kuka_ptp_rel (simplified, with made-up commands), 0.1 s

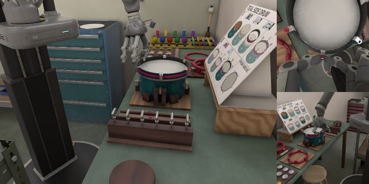R joints -99 38 -40 124 21 27 116, 320 382 154, 23 -2 -97, 12 -99 5, 7, tips 0 -17 158, 30 101 173, 0 13 160, -30 101 173. Torso joints 891. Base. Camera 954 -342 468, -59 65 -47, 75 66 -2

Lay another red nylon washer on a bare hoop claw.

PTP_REL {A1 0.21, A2 0.12, A3 0.18, A4 -0.03, A5 0.16, A6 -0.16, A7 -0.10}
GRIP(0.0)
